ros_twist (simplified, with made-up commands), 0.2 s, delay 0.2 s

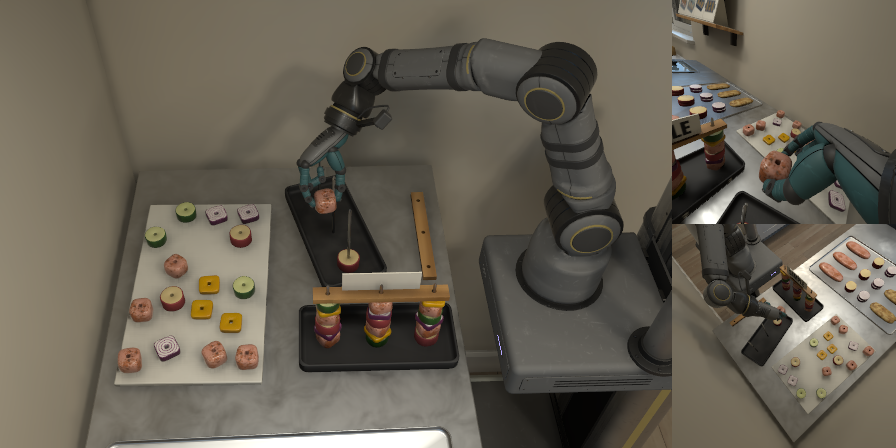R 468 -60 178, -13 48 -87, 96 28 1, 18, tips 13 18 104, 13 59 105, 5 37 53. Base. Camera 486 774 1055, -3 -66 -75, -100 3 1

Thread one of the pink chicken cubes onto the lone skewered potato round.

twist: {linear: {x: -0.006, y: -0.002, z: -0.004}, angular: {x: 0.00, y: 0.00, z: 0.00}}
gripper: {position: 0.002}
thumb: {thumb_x: 0.000, thumb_y: 0.000, thumb_z: 0.000}
index: {index_x: 0.000, index_y: 0.000, index_z: 0.000}
middle: {middle_x: 0.000, middle_y: 0.000, middle_z: 0.000}
cmd_vel: {linear: {x: 0.000, y: 0.000}, angular: {z: 0.00}}
